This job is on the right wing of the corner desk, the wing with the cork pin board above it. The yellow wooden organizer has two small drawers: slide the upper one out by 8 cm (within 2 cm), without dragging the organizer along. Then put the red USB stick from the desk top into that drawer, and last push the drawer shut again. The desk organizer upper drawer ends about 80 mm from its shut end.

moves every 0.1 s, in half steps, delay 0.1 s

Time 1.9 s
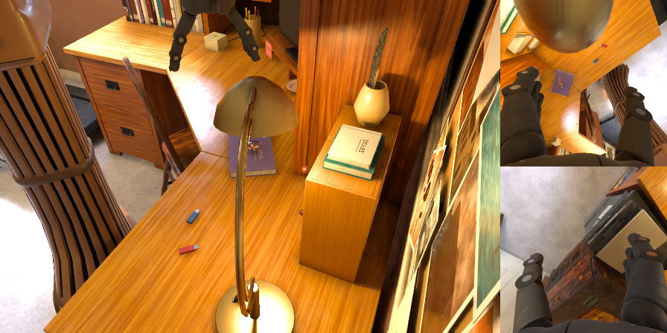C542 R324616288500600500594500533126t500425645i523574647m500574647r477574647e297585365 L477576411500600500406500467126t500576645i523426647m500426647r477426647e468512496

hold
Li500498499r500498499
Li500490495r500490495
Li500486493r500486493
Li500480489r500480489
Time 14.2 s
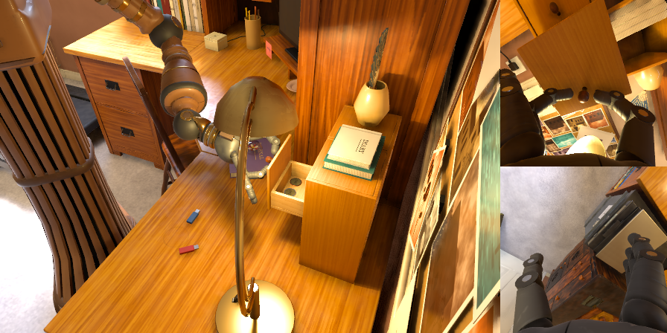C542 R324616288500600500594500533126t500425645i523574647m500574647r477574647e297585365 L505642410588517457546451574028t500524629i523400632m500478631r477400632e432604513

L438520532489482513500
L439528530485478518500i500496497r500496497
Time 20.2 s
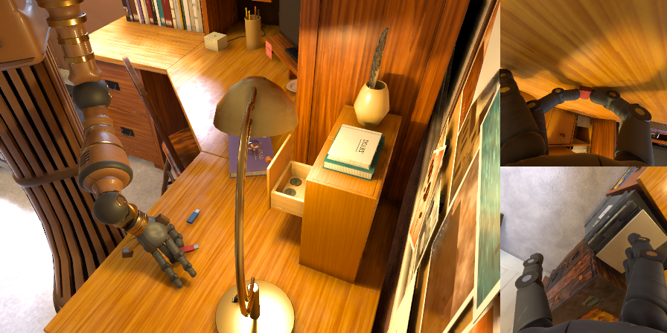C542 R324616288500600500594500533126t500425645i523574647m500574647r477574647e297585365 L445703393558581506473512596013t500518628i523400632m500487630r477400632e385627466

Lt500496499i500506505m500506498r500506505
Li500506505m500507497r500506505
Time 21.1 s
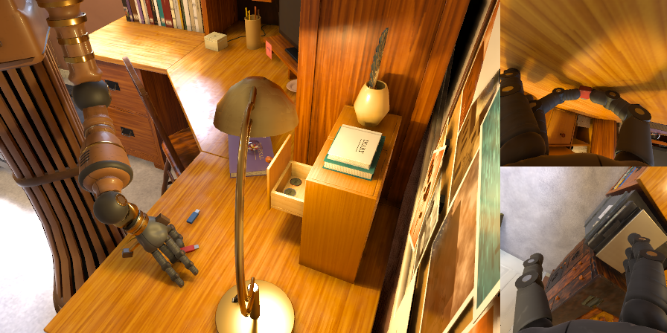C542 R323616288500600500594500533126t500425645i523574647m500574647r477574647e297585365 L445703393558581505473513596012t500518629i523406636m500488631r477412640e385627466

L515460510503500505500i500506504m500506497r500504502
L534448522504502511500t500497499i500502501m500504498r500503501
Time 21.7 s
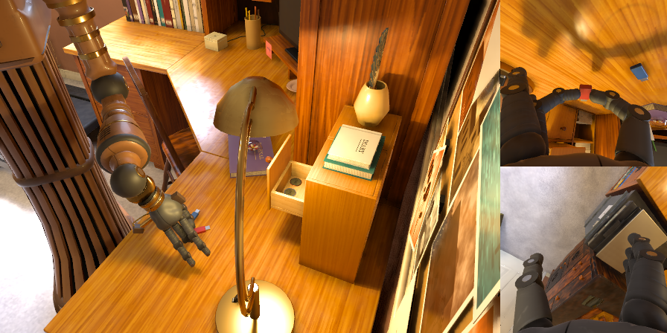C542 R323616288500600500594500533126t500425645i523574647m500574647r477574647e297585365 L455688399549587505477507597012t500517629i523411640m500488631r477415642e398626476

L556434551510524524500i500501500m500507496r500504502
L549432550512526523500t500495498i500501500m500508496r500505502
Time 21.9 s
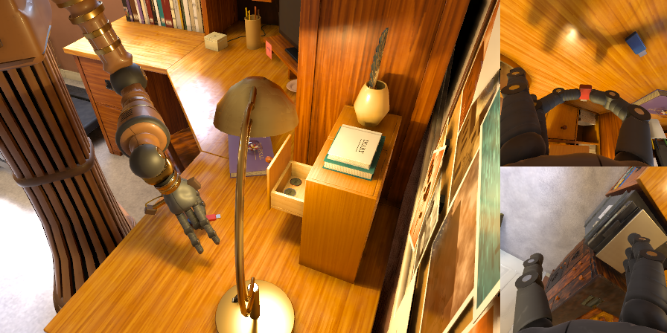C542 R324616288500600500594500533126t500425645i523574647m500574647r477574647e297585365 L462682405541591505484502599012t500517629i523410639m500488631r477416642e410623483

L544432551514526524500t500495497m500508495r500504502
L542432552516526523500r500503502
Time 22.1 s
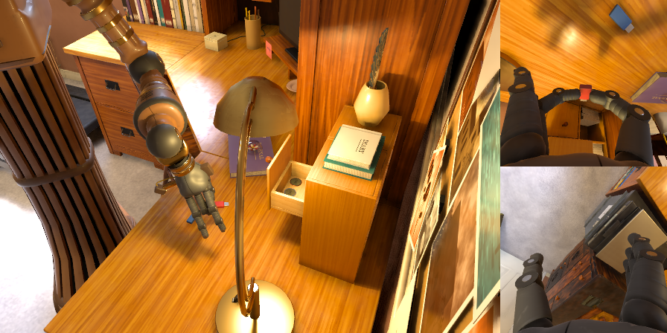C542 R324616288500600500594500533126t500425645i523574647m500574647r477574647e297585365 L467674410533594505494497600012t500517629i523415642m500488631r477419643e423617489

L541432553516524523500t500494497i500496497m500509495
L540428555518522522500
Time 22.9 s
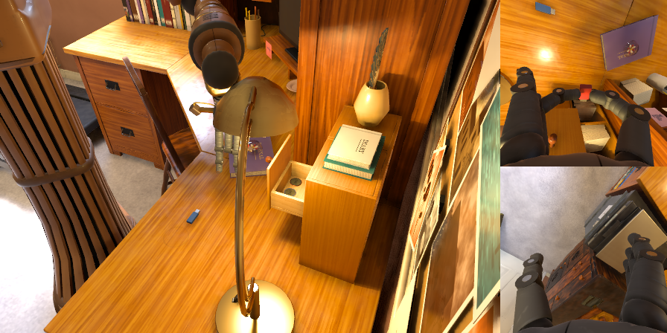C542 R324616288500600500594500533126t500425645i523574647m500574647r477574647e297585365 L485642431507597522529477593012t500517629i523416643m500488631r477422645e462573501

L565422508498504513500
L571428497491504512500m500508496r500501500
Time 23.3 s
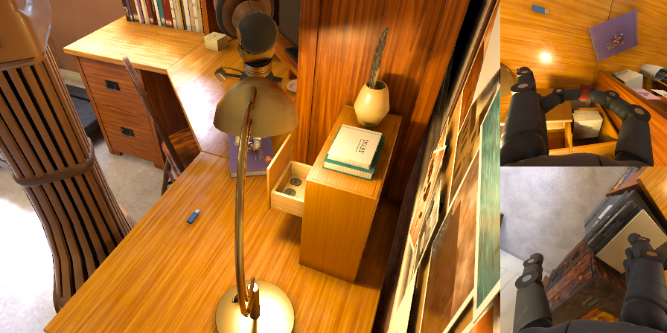C542 R324616288500600500594500533126t500425645i523574647m500574647r477574647e297585365 L499625433498598521535481592012t500517629i523416643m500488631r477422645e469555499

L579480469471510506500i500492495m500505498r500494497
L571502460468512505500m500506497
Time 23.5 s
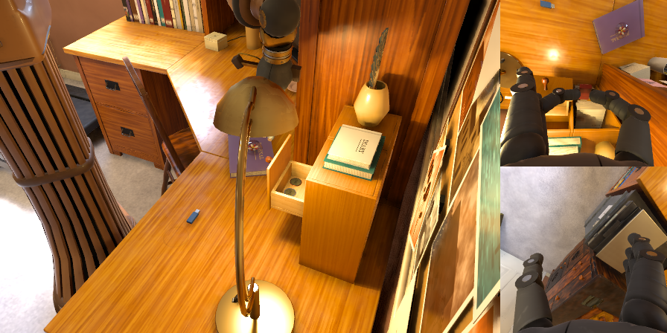C542 R323616288500600500594500533126t500425645i523574647m500574647r477574647e297585365 L508620430494599512538491592012t500517629i523416643m500488631r477422645e469555498

L554516447469510502500t500495498m500507497r500498499
L539522437472504500500t500495497i500499499m500508496r500502501
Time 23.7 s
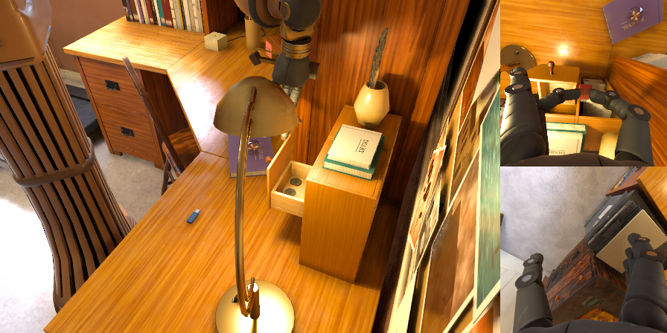C542 R324616288500600500594500533126t500425645i523574647m500574647r477574647e297585365 L516619426492600500542503591012t500517629i523411640m500488631r477418643e468562494

L527520440478500499500t500494497i500501501r500503502
L515512451483498499500m500509495r500503502
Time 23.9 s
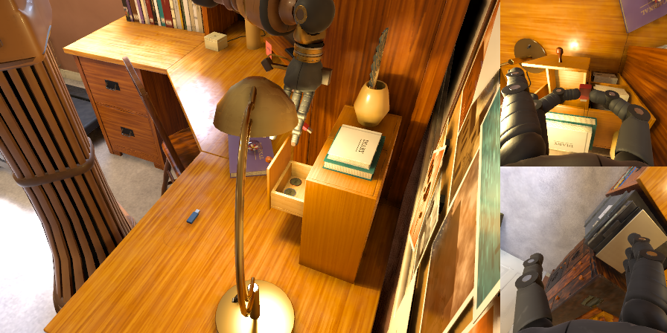C542 R324616288500600500594500533126t500425645i523574647m500574647r477574647e297585365 L521622419491599490544513589012t500517629i523409639m500488631r477418643e467569487

L508504470i500503502r500503501
Lt500495497i500502501m500507496
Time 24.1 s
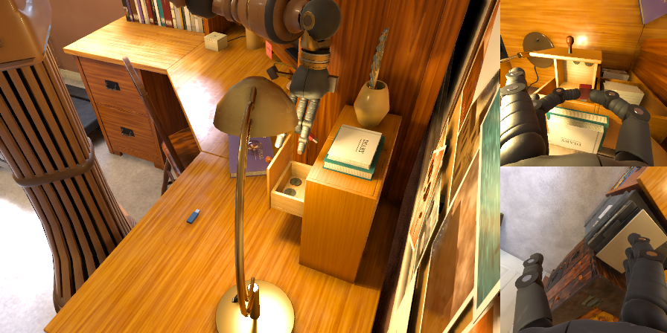C542 R324616288500600500594500533126t500425645i523574647m500574647r477574647e297585365 L522623414490598485543518588012t500517629i523410639m500488631r477420644e467572483

L500500500499498498500t500497498i500501500m500505497r500499499
Li500498499r500495498
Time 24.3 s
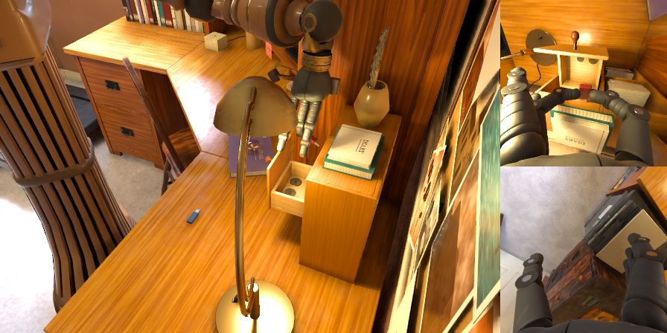C542 R324616288500600500594500533126t500425645i523574647m500574647r477574647e297585365 L523623411491598482543520588012t500517629i523412641m500488631r477422645e466573481

Li500499499r500493497
Lr500493497
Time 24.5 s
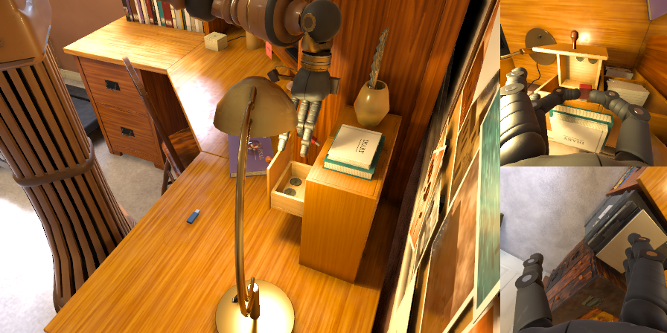C542 R324616288500600500594500533126t500425645i523574647m500574647r477574647e297585365 L523623412491598482543520588012t500517629i523412640m500488631r477420644e466573482

L496512493i500498498r500495497
L492532486i500500499
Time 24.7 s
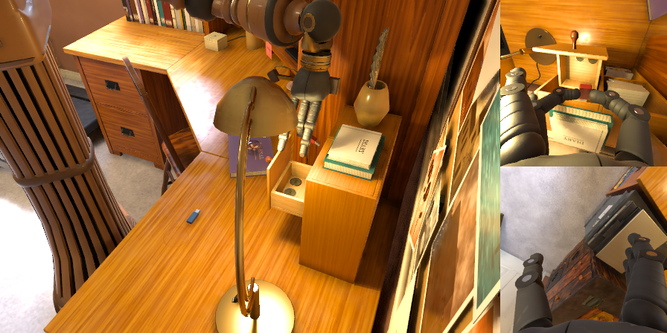C542 R324616288500600500594500533126t500425645i523574647m500574647r477574647e297585365 L523623412492598482543520588012t500517629i523412640m500488631r477416642e466573482

L488548477
L485558471
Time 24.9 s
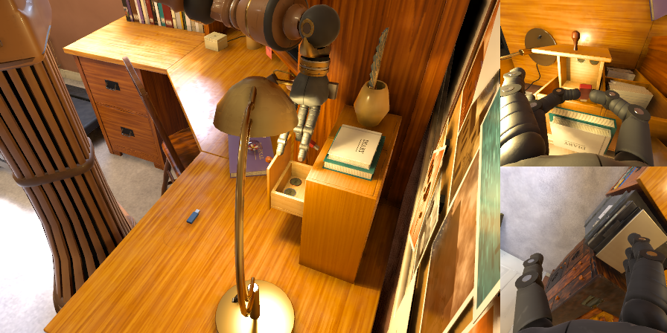C542 R324616288500600500594500533126t500425645i523574647m500574647r477574647e297585365 L522627410491598482543520588012t500517629i523410639m500488631r477414641e465575480

L485562471
L486560473
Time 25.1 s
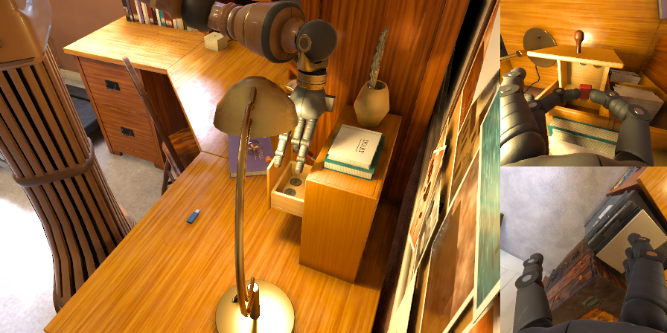C542 R324616288500600500594500533126t500425645i523574647m500574647r477574647e297585365 L521633407491598482543520588012t500517629i523412639m500488631r477413640e464579477

L488556477
L489552481
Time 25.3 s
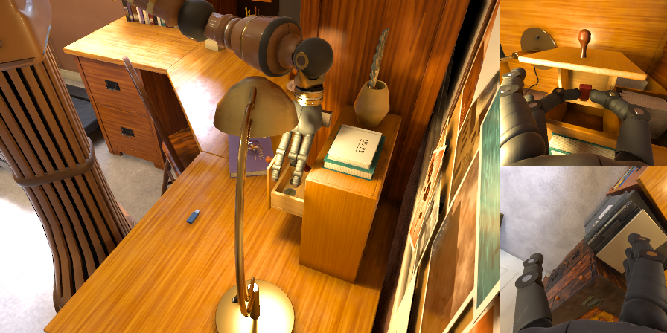C542 R324616288500600500594500533126t500425645i523574647m500574647r477574647e297585365 L519640404491598482543520588012t500517629i523412639m500488631r477413640e461583473

L493546488
L496538493
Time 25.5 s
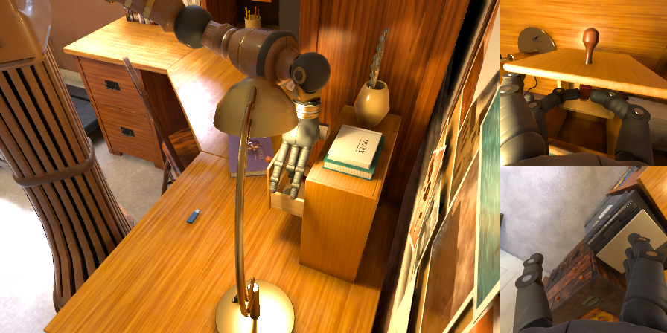C542 R324616288500600500594500533126t500425645i523574647m500574647r477574647e297585365 L518646402491598482543520588012t500517629i523412639m500488631r477413640e460586470

L497530495
L499522498
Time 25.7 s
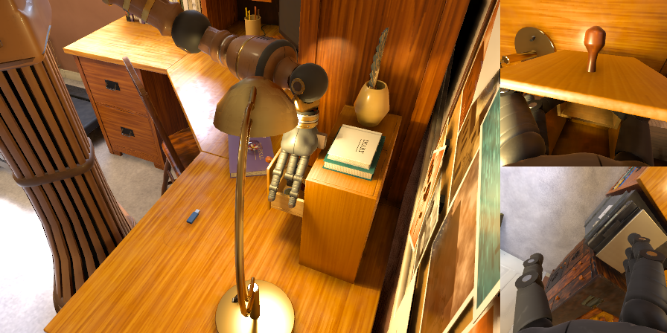C542 R324616288500600500594500533126t500425645i523574647m500574647r477574647e297585365 L517651401491598482543520588012t500517629i523412639m500488631r477413640e458587468

L497512499
L500504500
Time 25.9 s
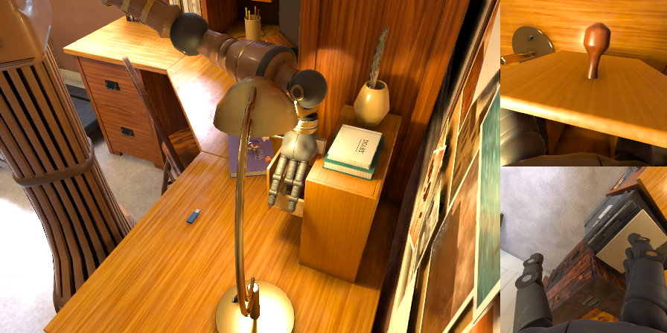C542 R324616288500600500594500533126t500425645i523574647m500574647r477574647e297585365 L517653401491598482543520588012t500517629i523412639m500488631r477413640e458588467

hold
hold
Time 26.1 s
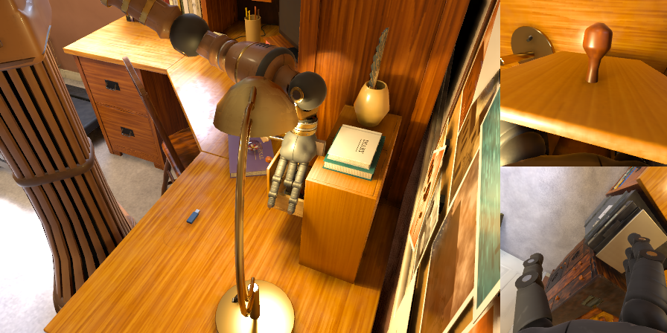C542 R324616288500600500594500533126t500425645i523574647m500574647r477574647e297585365 L517654401491598482543520588012t500517629i523412639m500488631r477413640e457588467

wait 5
Lt500498499m500503499r500499500
L498498501t500499500m500501500r500499500
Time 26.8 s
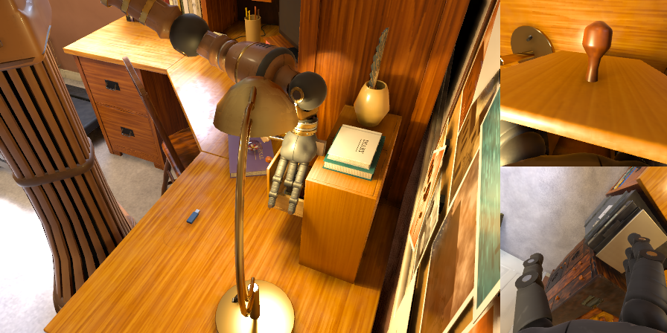C542 R324616288500600500594500533126t500425645i523574647m500574647r477574647e297585365 L517654401491598482543520588012t500517629i523412639m500488631r477413640e457588467

Lt500501500m500499500r500501500
Lt500503500m500497500r500501500
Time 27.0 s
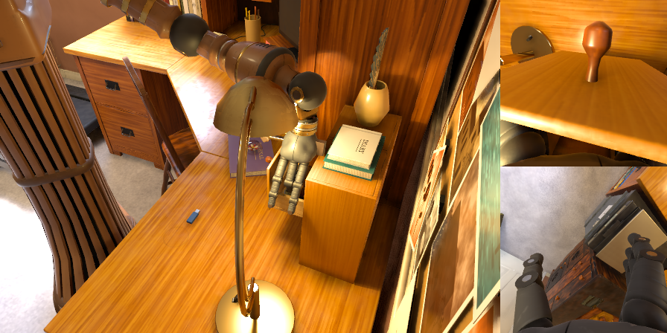C542 R324616288500600500594500533126t500425645i523574647m500574647r477574647e297585365 L517654401492598482543520588012t500517629i523412639m500488631r477412640e457588467

L501498502t500504500m500496500
Lt500501500i500494496m500495500r500493496
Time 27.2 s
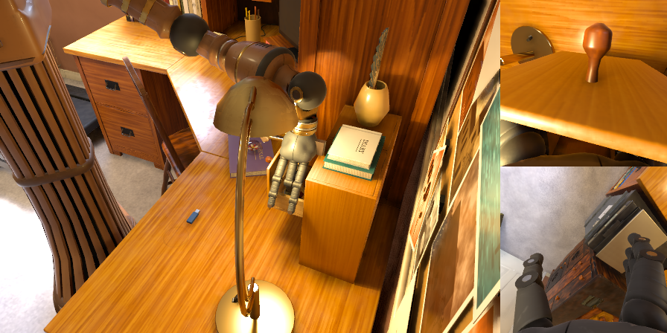C542 R324616288500600500594500533126t500425645i523574647m500574647r477574647e297585365 L517654401492598482543520588013t500518629i523412639m500487631r477413640e457588467

Li500490494r500490494
Li500489492m500498499r500489493
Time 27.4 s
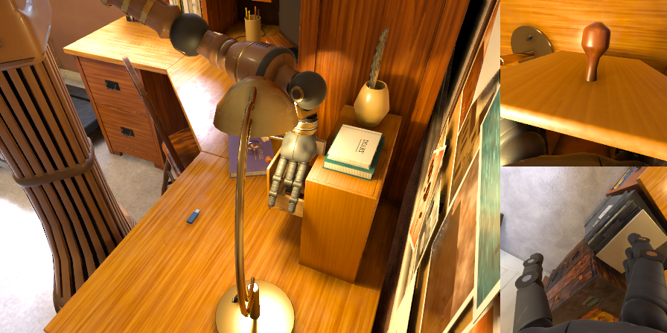C542 R324616288500600500594500533126t500425645i523574647m500574647r477574647e297585365 L517654401492598482543520588018t500520629i523411639m500484631r477412640e458588467

L500494500i500492494r500492493
L499480503r500495495
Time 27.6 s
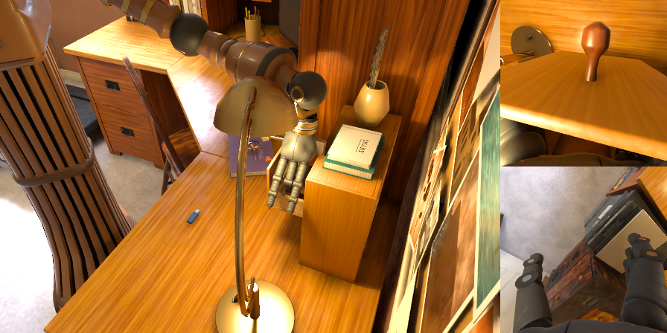C542 R324616288500600500594500533126t500425645i523574647m500574647r477574647e297585365 L517654401492598482543520588019t500519629i523404635m500483631r477405636e458588467

L501464506i500496496r500496496
L503452510r500496496
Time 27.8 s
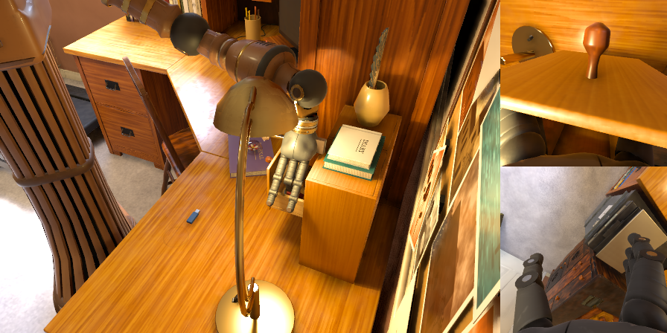C542 R324616288500600500594500533126t500425645i523574647m500574647r477574647e297585365 L517652401492598482543520588019t500519629i523402633m500483630r477402633e458588468

L506442518r500493494
L510434524
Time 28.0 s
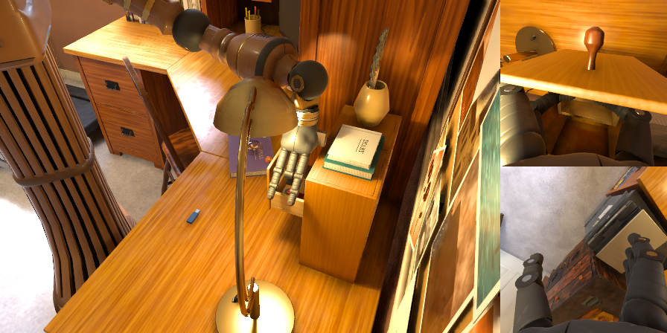C542 R324616288500600500594500533126t500425645i523574647m500574647r477574647e297585365 L518647402492598482543520588019t500519629i523402633m500483630r477402634e459586470

L513428530r500496496
L515426533i500496496
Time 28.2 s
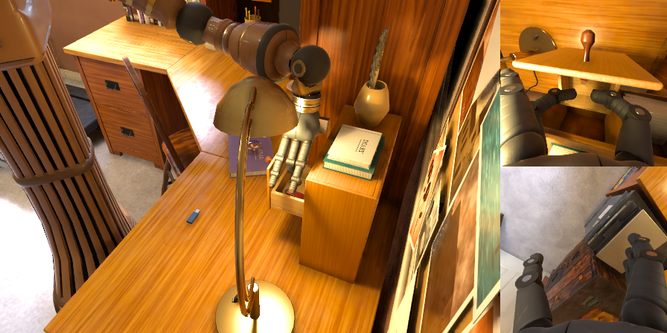C542 R324616288500600500594500533126t500425645i523574647m500574647r477574647e297585365 L519640404492598482543520588019t500519629i523402633m500483630r477399630e461583474

L515432533
L511446526
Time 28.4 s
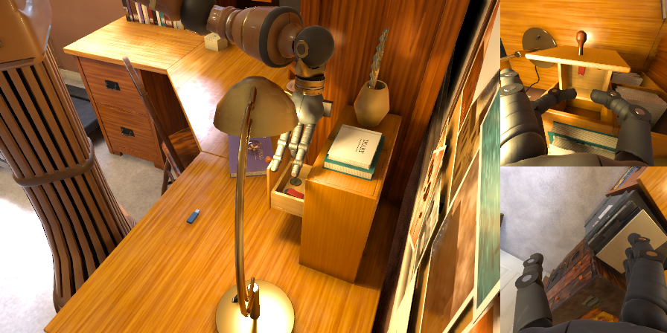C542 R324616288500600500594500533126t500425645i523574647m500574647r477574647e297585365 L521632408492598482543520588019t500519629i523402633m500483630r477398630e464578478

L509462518
L504480507i500496496
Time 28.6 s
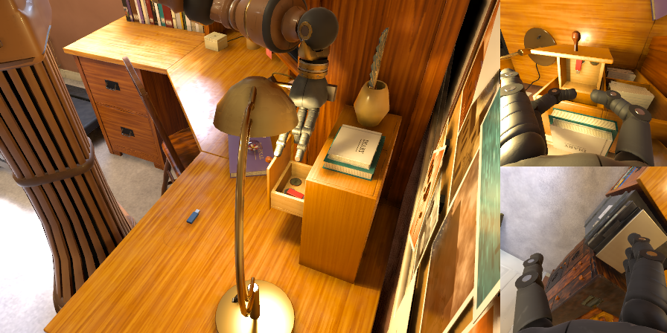C542 R324616288500600500594500533126t500425645i523574647m500574647r477574647e297585365 L522626411492598482543520588019t500519629i523402633m500483630r477398629e466574481

L501494502
hold
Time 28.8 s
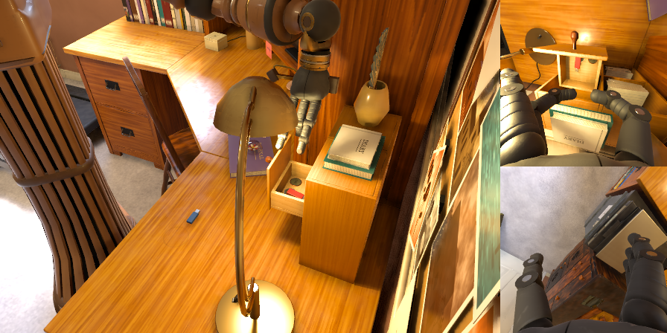C542 R324616288500600500594500533126t500425645i523574647m500574647r477574647e297585365 L523623412492598482543520588019t500519629i523402633m500483630r477398629e466573482

hold
L481502516503508501500t500495499i500495496m500505500
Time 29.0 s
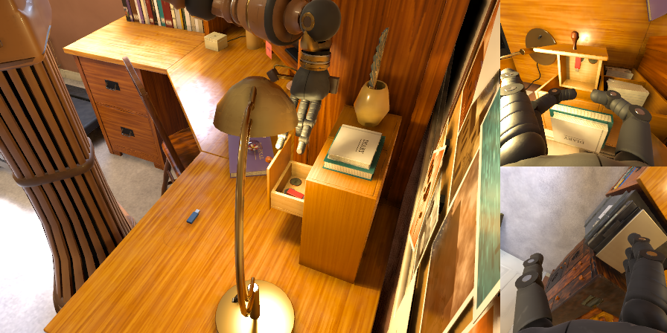C542 R324616288500600500594500533126t500425645i523574647m500574647r477574647e297585365 L523623412492598482543520588019t500519629i523402634m500483630r477398629e466573482

L461504532505514501500
L443506545512518504500
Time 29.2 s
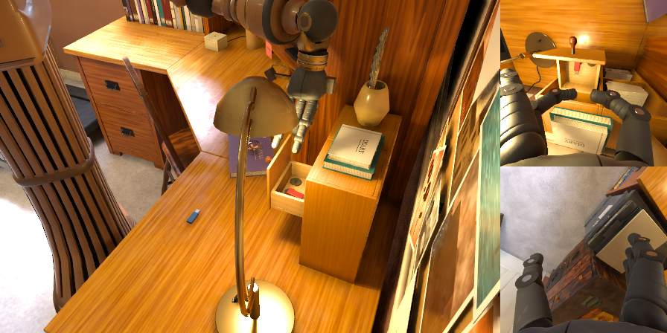C542 R324616288500600500594500533126t500425645i523574647m500574647r477574647e297585365 L521623413491598483545519587018t500518629i523402633m500483630r477398629e467572484

L430512551517518506500t500496500i500497497m500505500
L427530546521512497500m500505500
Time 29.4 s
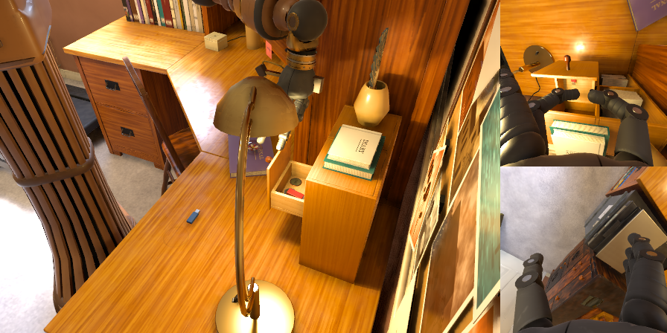C542 R324616288500600500594500533126t500425645i523574647m500574647r477574647e297585365 L513625419488599489552515584010t500515629i523399631m500487630r477398629e467567491

L430550535524504486500t500497500m500505500
L439564518516496476500t500496500m500505500
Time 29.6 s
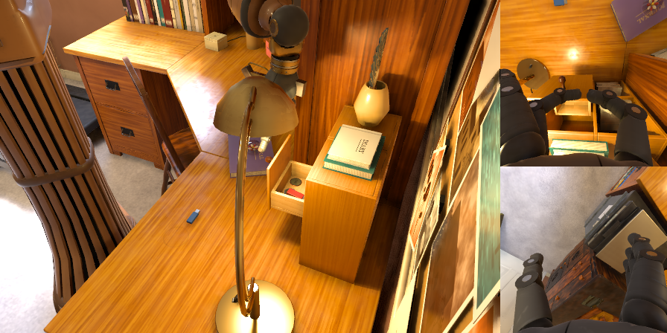C542 R324616288500600500594500533126t500425645i523574647m500574647r477574647e297585365 L506629424492600498555506583006t500513629i523400631m500490630r477398629e468560498

L450566502505494469500t500496500m500505500
L455560492494494466500t500496500
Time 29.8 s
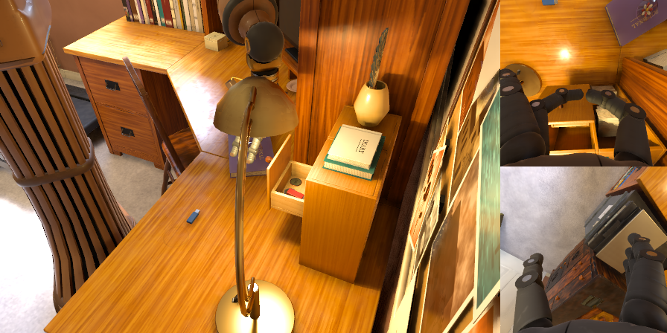C542 R324616288500600500594500533126t500425645i523574647m500574647r477574647e297585365 L500636426502600503553496585001t500512629i523400632m500493630r477398629e468558501

L459552485485494467500t500496500
L464536479479494468500t500500499
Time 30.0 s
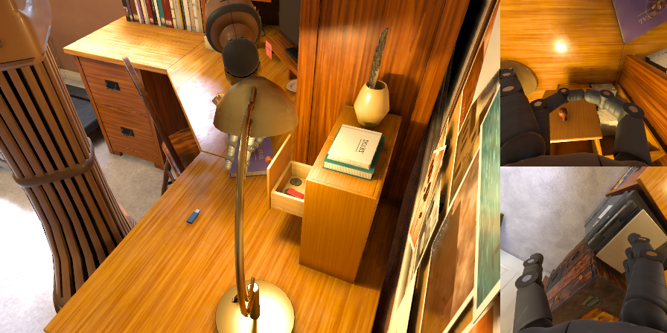C542 R324616288500600500594500533126t500425645i523574647m500574647r477574647e297585365 L495643424515599500551492586000t500510629i523401632m500494631r477398629e467558503

L473522474475496470500t500498498i500498498m500504498r500502502
L488508472476498472500i500501500r500504503
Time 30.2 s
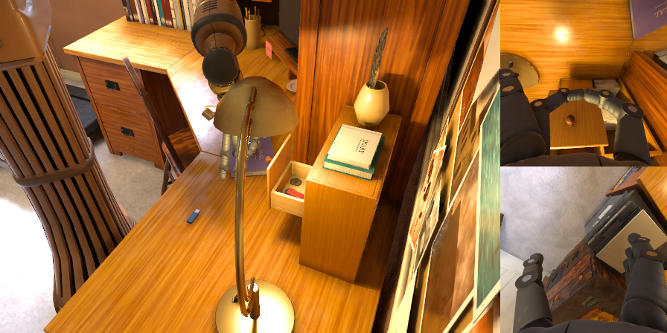C542 R324616288500600500594500533126t500425645i523574647m500574647r477574647e297585365 L492646422527596492548494588000t500510629i523401632m500494631r477398629e466559505

L501496474476498472500i500501501m500504498r500505504
L515486475477496474500i500501501r500505504
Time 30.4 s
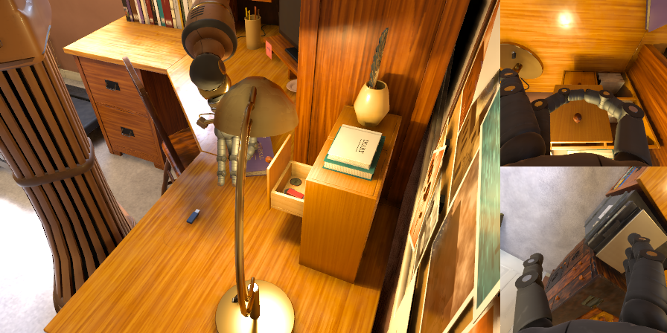C542 R323616288500600500594500533126t500425645i523574647m500574647r477574647e297585365 L491647419535593486547496588000t500509629i523402633m500495631r477399630e465561507

L526482477481496476500
L533486481488498484500i500501500r500504503
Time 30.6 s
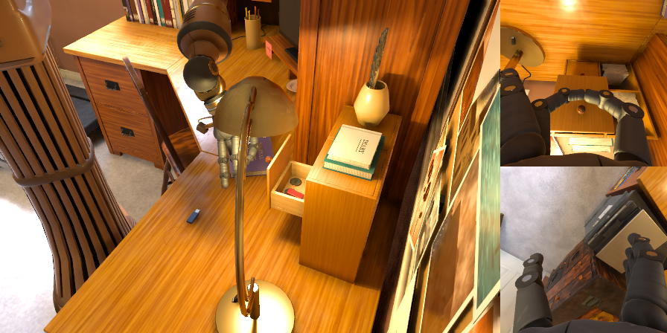C542 R324616288500600500594500533126t500425645i523574647m500574647r477574647e297585365 L494645415546586478545499589000t500509629i523403634m500495631r477403633e465561508

L538490482492500491500i500501500r500504503
L546494480493502497500r500504503
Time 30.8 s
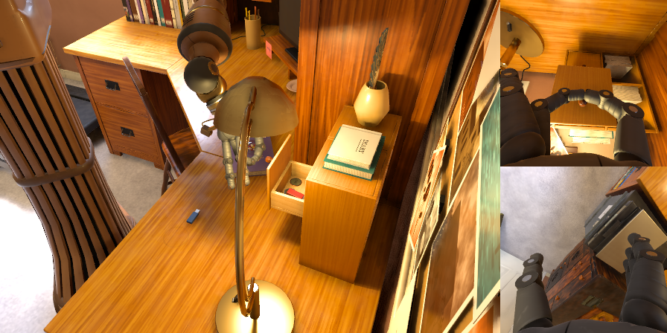C542 R324616288500600500594500533126t500425645i523574647m500574647r477574647e297585365 L496644414550583475544500590000t500509629i523404635m500495631r477404634e463564508

L549498478494504501500t500499499i500504503m500503498r500504503
L555500474495504503500
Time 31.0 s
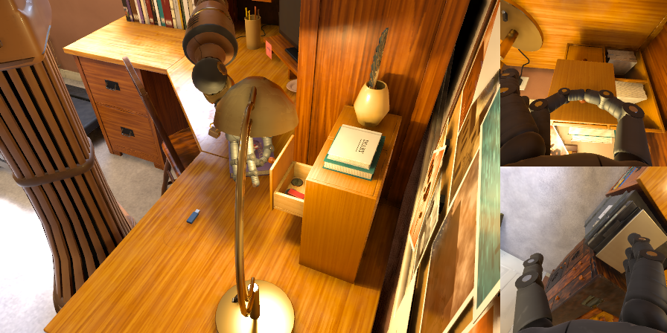C542 R324616288500600500594500533126t500425645i523574647m500574647r477574647e297585365 L503643411550582472545503589000t500509629i523405635m500495631r477407636e463566508

L558500472492506502500i500504503
L555498474492506502500
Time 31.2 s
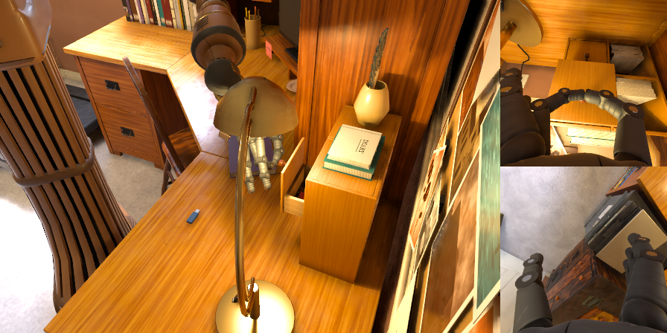C542 R324616288500600500594500533126t500425645i523574647m500574647r477574647e297585365 L509643408549582470547505588000t500510629i523408637m500496630r477409638e462570506

L548498479492506502500
L535498481494504501500
